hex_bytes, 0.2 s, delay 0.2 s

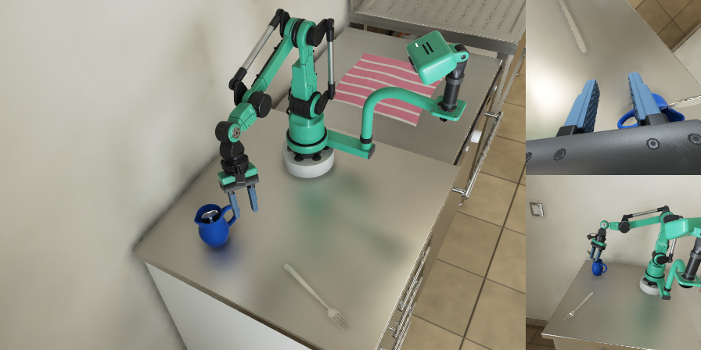R -119 809 675, 8 94 -33, -91 -6 -40, 31. Camera 1885, -7 72 69, 100 10 0

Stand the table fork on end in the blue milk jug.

9D471A9298266C9779994
